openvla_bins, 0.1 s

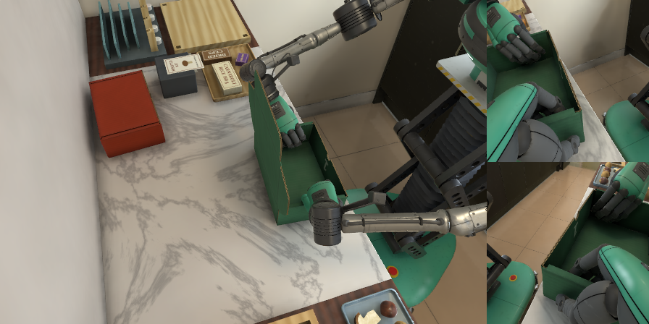R 155 -77 1011, 45 43 78, 29 76 -58, 3, tips 18 41 122, 20 60 124, 4 59 123, -12 60 120, -27 60 108. L 220 109 868, 41 44 80, 24 79 -56, 5, tips 16 -37 121, 20 -57 123, 5 -59 122, -12 -60 120, -27 -64 109. Base. Camera 779, 0 -62 -79

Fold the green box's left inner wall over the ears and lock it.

128 128 128 128 128 128 0 128 128 128 128 128 128 128 128 128 128 128 128 128 128 128 128 129 129 127 132 124 0 130 127 127 128 128 128 128 128 128 128 128 128 128 129 128 128 128 128
